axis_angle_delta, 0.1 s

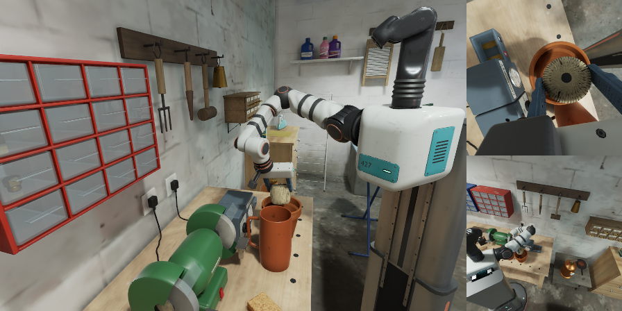R 245 -336 204, -38 -21 -90, -71 69 13, 70. Camera 688 414 612, -35 -89 -30, -93 37 -4

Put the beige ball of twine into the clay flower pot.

position: -0.5 0.2 -1.2; rotation: -0.97 -0.22 -0.12 4.0; gripper: 6.0
